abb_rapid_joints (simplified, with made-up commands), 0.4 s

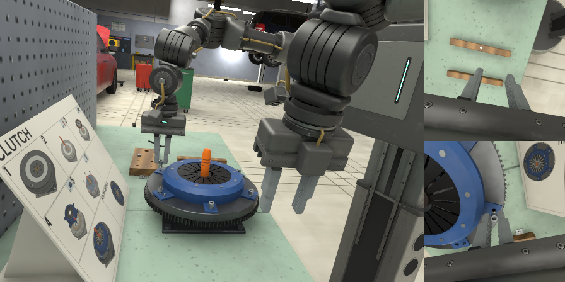R joints 99 20 -114 81 -70 12 -103, 594 -202 121, 0 0 -100, 96 -28 0, 12. L joints 109 34 -109 102 -70 19 -126, 526 216 212, -4 -17 -98, -97 25 -1, 40. Torso joints 798. Base. Camera 789 509 406, -41 -86 -29, -91 39 12
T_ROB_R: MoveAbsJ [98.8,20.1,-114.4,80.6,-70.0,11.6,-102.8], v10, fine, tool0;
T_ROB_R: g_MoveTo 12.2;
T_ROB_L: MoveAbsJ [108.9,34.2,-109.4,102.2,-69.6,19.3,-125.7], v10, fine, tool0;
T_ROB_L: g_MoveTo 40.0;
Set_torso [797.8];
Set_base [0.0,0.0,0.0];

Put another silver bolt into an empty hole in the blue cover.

T_ROB_R: MoveAbsJ [98.6,20.1,-114.4,80.7,-69.8,11.3,-102.8], v10, fine, tool0;
T_ROB_R: g_MoveTo 0.2;
